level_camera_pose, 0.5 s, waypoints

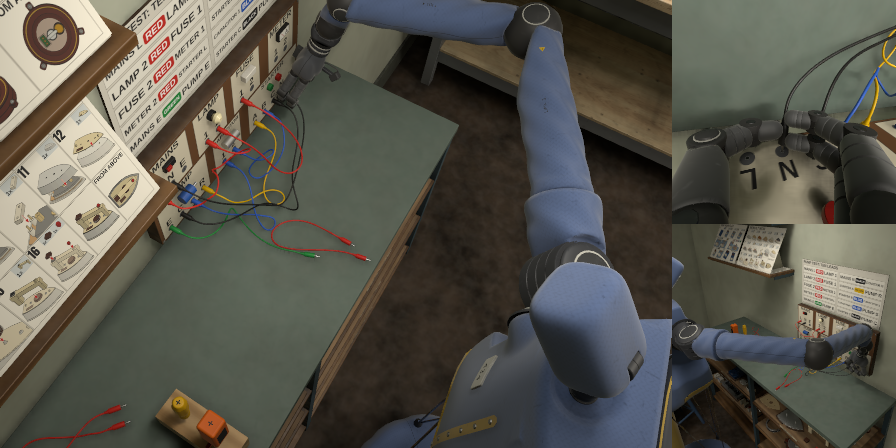R -21 1388 1149, -36 92 -14, -44 -30 -84, 2, tips 0 -13 159, 15 10 161, -15 12 160. Base. Camera 1489, 6 87 48, 100 -7 0
R495847537464592486456470416002t500500500i500500500m500500500 B500500500

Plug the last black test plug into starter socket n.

R494844539458590489456469416000t500506497i500494497m500495498
